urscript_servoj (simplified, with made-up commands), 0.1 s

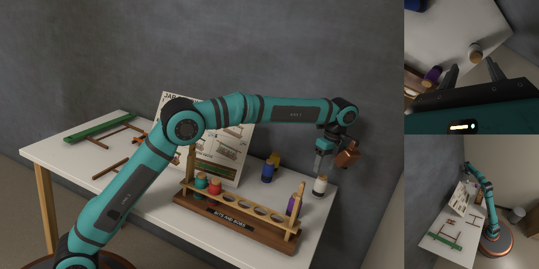R joints 43 29 64 0 88 77, 707 -594 134, -1 0 -100, 87 -50 -1, 63. Camera -428 -718 735, 78 45 -44, 54 -84 10
servoj([0.7431, 0.5004, 1.1096, 0.0002, 1.5330, 1.3484])
rq_move(110)

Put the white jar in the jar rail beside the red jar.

servoj([0.7431, 0.5197, 1.1118, 0.0019, 1.5057, 1.3493])
